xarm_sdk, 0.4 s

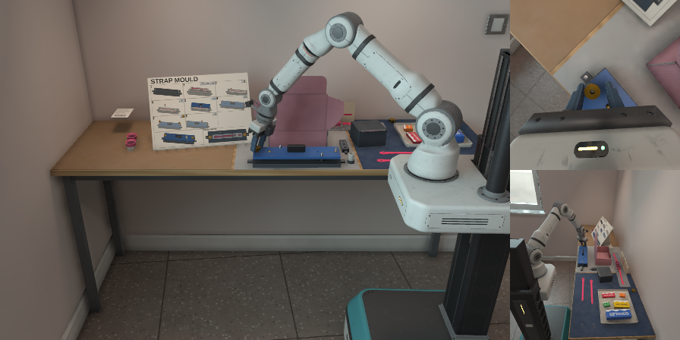R 622 -334 64, 24 -16 -96, -57 -82 0, 39. Base. Camera 534 1388 839, 5 -89 -45, -100 -5 -1
arm.set_servo_cartesian([621.6, -333.9, 64.0, -179.7, -16.6, -35.1])
arm.set_gripper_position(299)
base.move(0.0, 0.0, 0.0)

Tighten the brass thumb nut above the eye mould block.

arm.set_servo_cartesian([618.5, -363.1, 64.2, -179.8, -17.1, -35.5])
arm.set_gripper_position(292)
base.move(-0.2, 0.0, 0.0)
